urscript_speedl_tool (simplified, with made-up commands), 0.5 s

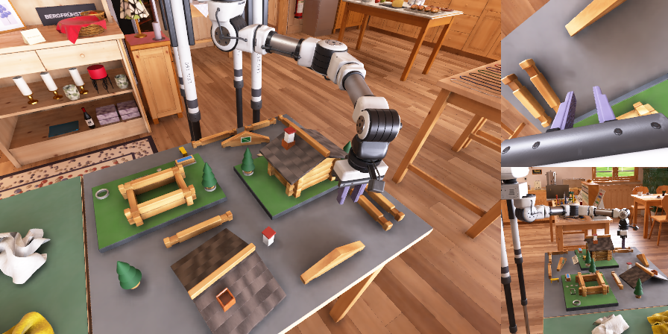R 258 494 422, 0 100 0, -98 0 -19, 30. Base. Camera 1372, 0 67 74, 100 0 0

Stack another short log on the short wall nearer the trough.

speedl(in_tool([-0.003, -0.158, 0.055, 0.00, 0.00, -0.38]), a=5)
rq_move(185)
set_base([0.000, 0.000, 0.000])
